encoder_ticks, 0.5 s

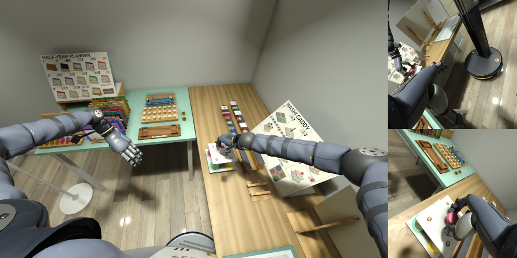R joints 69 24 -109 78 49 -28 40, 572 -43 121, -1 -1 -100, 76 65 -1, 37, tips 15 21 125, 24 72 126, 6 73 126, -10 40 66, -21 39 59. L joints 54 68 -81 76 120 -76 -117, 408 408 170, 0 0 -100, 38 92 0, 96, tips 15 34 108, 21 -127 110, 4 -128 111, -12 -128 107, -30 -123 86. Torso joints 911. Base. Head 12 50. Camera 126 16 798, 63 13 -77, 21 -98 0
2839,2323,805,2932,2608,1733,2499,37,15,21,125,24,72,126,6,73,126,-10,40,66,-21,39,59,2662,2818,1121,2914,3409,1186,718,96,15,34,108,21,-127,110,4,-128,111,-12,-128,107,-30,-123,86,911,0,0,2048,2184,2617

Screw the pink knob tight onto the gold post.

2840,2309,821,2826,3153,1769,1770,37,15,21,125,24,72,126,6,73,126,-10,40,66,-22,40,59,2662,2818,1121,2913,3409,1186,717,96,15,34,109,21,-127,110,4,-128,111,-12,-129,107,-29,-123,87,912,0,0,2048,2183,2617
